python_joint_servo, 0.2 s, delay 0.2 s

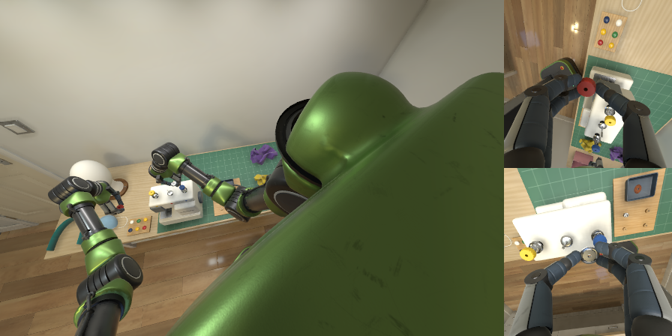R joints -9 18 91 23 -79 144, 611 -103 1091, -3 -2 -100, -69 -72 3, 19, tips 0 -18 144, 12 18 146, -12 18 146. L joints -8 38 61 13 -73 154, 704 123 1090, -17 10 -98, 82 -54 -19, 18, tips 0 18 145, 12 -17 146, -12 -17 146. Torso joints 841. Base. Camera 79 -54 1832, 33 -41 -85, -78 -62 0
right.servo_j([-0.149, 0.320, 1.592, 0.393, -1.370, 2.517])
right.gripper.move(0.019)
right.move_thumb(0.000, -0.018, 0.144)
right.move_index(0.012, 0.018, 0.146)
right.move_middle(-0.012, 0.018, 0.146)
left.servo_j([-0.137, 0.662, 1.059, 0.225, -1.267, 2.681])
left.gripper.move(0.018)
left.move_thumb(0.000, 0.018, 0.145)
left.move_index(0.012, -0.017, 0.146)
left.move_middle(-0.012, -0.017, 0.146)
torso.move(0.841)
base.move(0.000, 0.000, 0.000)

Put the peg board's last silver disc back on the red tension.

right.servo_j([-0.212, 0.407, 1.370, 0.379, -1.208, 2.528])
right.gripper.move(0.005)
right.move_thumb(0.000, 0.001, 0.135)
right.move_index(0.012, 0.000, 0.139)
right.move_middle(-0.012, 0.000, 0.139)
left.servo_j([-0.137, 0.659, 1.065, 0.225, -1.270, 2.682])
left.gripper.move(0.002)
left.move_thumb(0.000, 0.004, 0.139)
left.move_index(0.012, -0.005, 0.141)
left.move_middle(-0.012, -0.007, 0.143)
